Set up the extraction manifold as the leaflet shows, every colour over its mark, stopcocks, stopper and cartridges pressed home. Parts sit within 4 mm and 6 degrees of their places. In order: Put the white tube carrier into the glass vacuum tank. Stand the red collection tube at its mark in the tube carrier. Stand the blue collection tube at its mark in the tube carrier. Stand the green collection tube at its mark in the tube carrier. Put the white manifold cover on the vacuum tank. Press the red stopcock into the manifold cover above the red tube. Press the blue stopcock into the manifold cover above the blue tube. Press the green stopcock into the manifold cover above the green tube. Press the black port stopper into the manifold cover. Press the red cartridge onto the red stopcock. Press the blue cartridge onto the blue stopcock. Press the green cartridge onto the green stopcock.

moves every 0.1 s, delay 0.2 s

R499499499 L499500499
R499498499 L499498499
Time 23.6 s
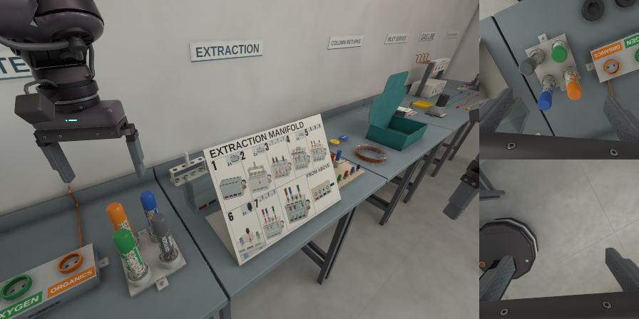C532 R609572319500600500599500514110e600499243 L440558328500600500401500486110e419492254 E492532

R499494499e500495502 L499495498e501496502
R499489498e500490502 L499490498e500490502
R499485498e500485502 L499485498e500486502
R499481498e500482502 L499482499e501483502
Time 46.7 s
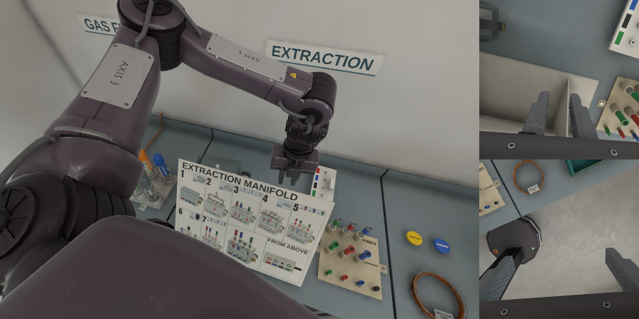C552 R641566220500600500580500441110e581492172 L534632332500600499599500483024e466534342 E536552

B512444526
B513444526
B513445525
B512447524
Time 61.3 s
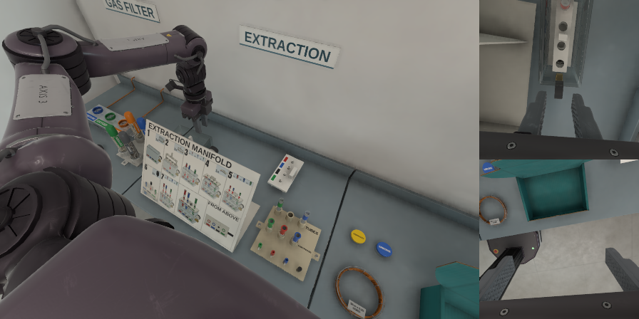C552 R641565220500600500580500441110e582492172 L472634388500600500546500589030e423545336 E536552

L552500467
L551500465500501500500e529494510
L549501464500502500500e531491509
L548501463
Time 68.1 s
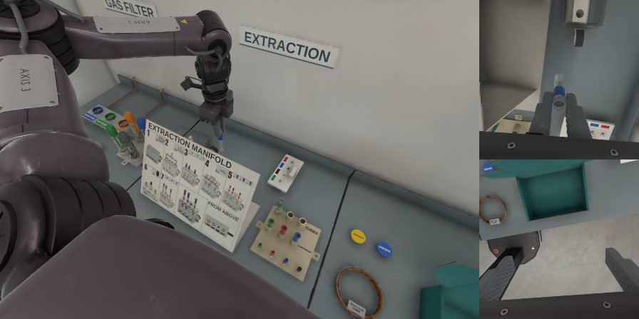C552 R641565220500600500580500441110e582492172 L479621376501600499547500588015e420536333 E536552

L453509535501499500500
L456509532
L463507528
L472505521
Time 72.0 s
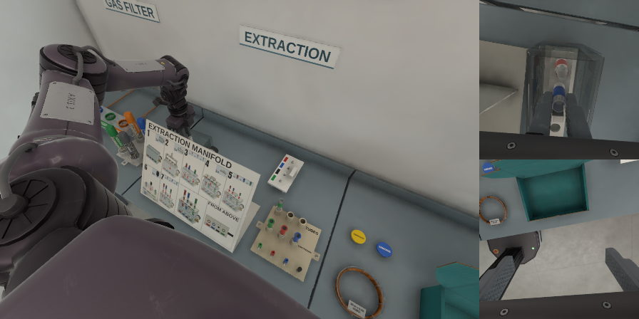C552 R641565220500600500580500441110e582492171 L446657401500600500545500589015e426553338 E536552

L500500499
hold
L500500499500501500510
L500500499500501500509
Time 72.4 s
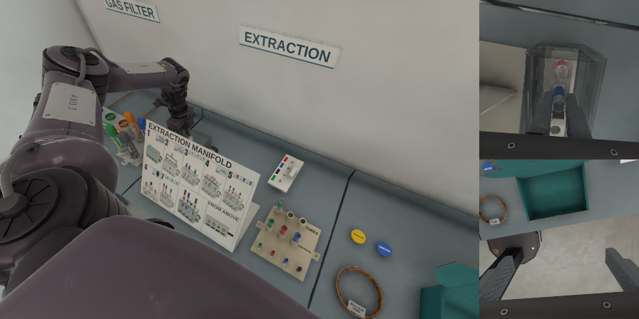C552 R641565220500600500580500441110e582492172 L446658401500600500545500589015e426553338 E536552

hold
hold
hold
L500496498
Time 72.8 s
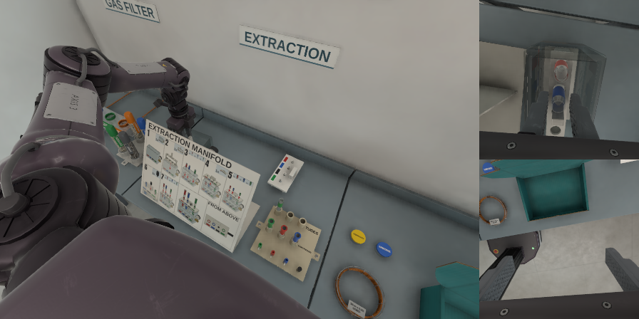C552 R641565220500600500580500441110e582492171 L446658401500600499546500589025e427553338 E536552

L500493498
L500484499
L500474499501500500506
L503465497
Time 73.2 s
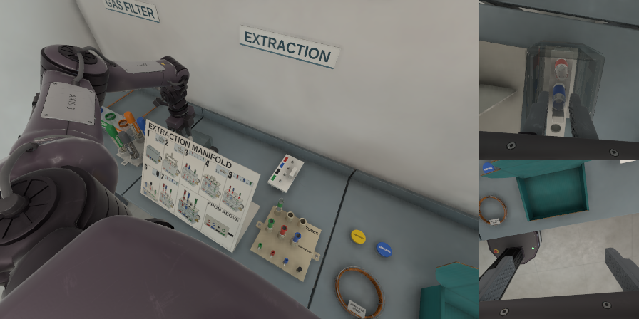C552 R641565220500600500580500441110e582492171 L447655401500600500546500589024e425552337 E536552

L508459493
L521458488499502500500
L535462482499503500500
L545469476500503500500
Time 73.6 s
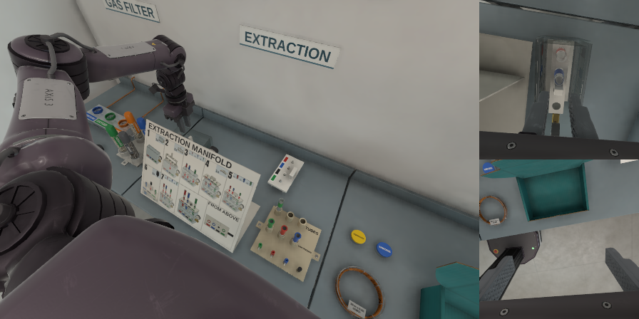C552 R641565220500600500580500441110e582492171 L452638399501600500547499588030e421546335 E536552

L550475474500503500500
L552481472500503500500e517486507
L553486471499504500500e521484508
L551489468499504500500e523485508
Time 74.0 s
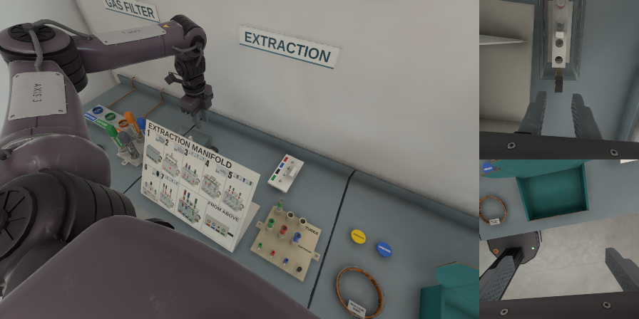C552 R641565220500600500580500441110e582492172 L473627388500600501551499586030e423541336 E536552

L550493465500504500500e524488508
L549497463500504500500e525493508
L547502460499504499500e527496508
L544506458499504499500e529499508
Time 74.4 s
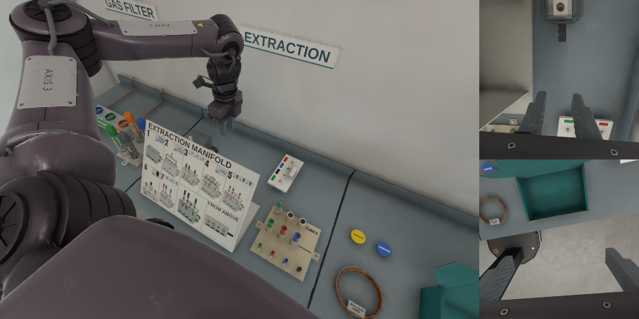C552 R641565220500600500580500441110e581492171 L495624373500600501556500583030e432536339 E536552

L542509457500504500500e531492506
L539513455500504500500e535492505
L537515454500504499500
L535520454500504499500
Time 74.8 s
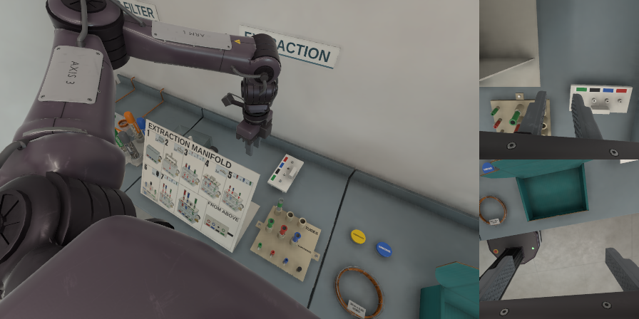C552 R641565220500600500580500441110e581492172 L515628354500600500561500579030e446533341 E536552

L533525457500504500500
L528532463499503500500
L523537471499502499500
L513537482500502499500
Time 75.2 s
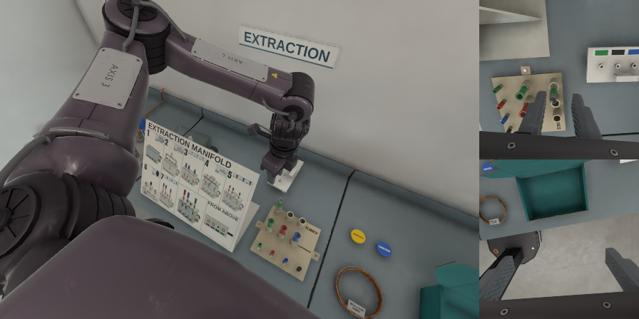C552 R641565220500600500580500441110e581492172 L529639335499600500566500575030e463539343 E536552

L504533492
L499527498
L498521500
L498513500
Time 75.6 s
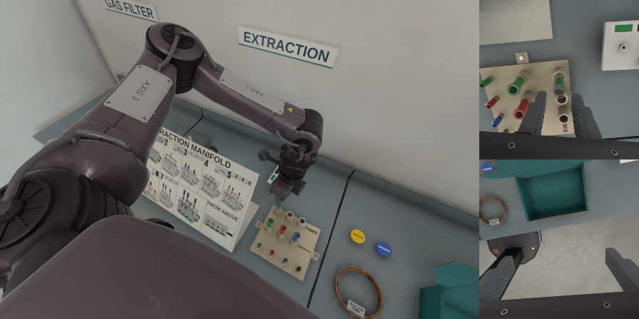C552 R640565220500600500580500441110e581492172 L533654330500600500567500574030e470548343 E536552

L499507500
hold
hold
hold
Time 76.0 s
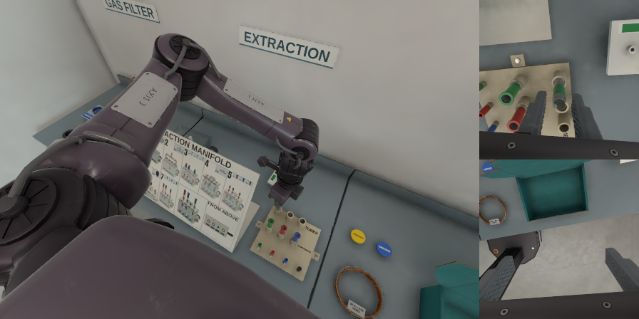C552 R641565220500600500580500441110e581492172 L533659330500600500567500574030e471550343 E536552

hold
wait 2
L497500500
hold
L498500500
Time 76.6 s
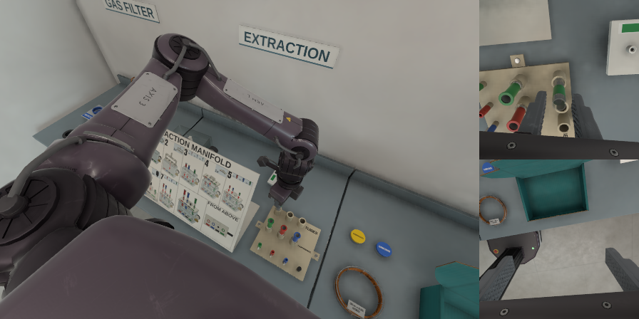C552 R640565220500600500580500441110e581492172 L533659330500600500567500574030e471550343 E536552

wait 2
L498500500500500500495
hold
L499499500
hold
L499499499500500500495
hold
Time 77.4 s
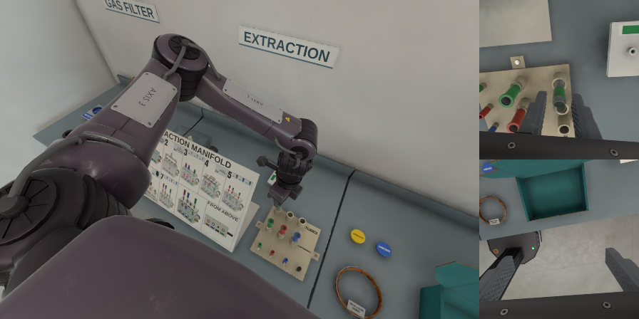C552 R640565220500600500580500441110e581492172 L533659330500600500567500574025e471551343 E536552

L498500500500500500495
hold
L498500500500500500495
hold
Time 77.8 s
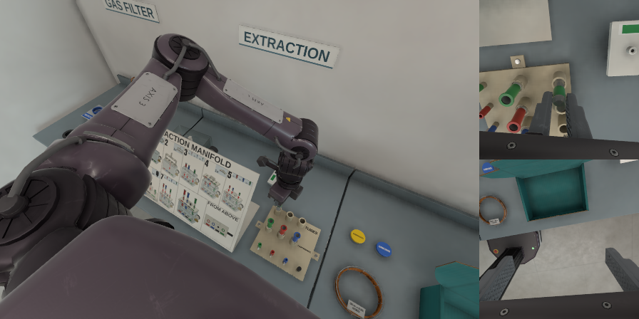C552 R640565220500600500580500441110e581492172 L533659330500600500567500574016e471551343 E536552

L498499500500500500495
L498498500
L499495500
L499486499
L498476499
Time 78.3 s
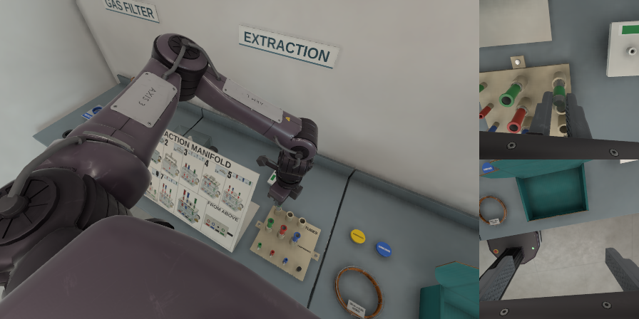C552 R640565220500600500580500441110e581492172 L533658330500600500567500574015e470550343 E536552

L498468500
L496462502500499500500e490478500
L488457509500498500500e481476500
L478455517500497500500e471476499
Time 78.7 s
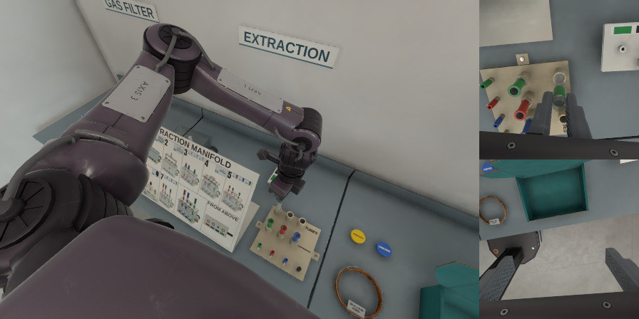C552 R640565220500600500580500441110e581492172 L533647330500600500567500574015e466543343 E536552

L468459526500497500500e463478497
L460466533499496500500e459478494
L456473537499495500500e458484492
L454479539500495500500e460493491
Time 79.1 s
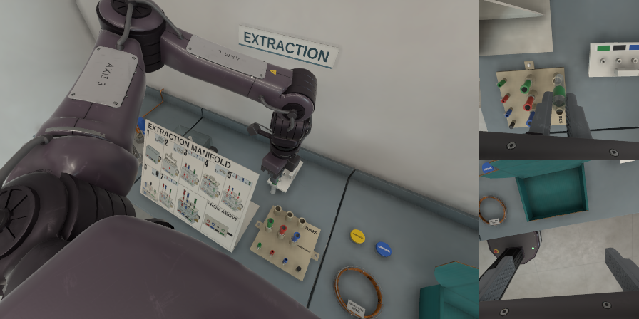C552 R640565220500600500580500441110e581492172 L522628340500600500563500577015e449532342 E536552

L453486540500495501500
L452491540500495501500
L452497541501494500500
L452501541501494500500e476506492
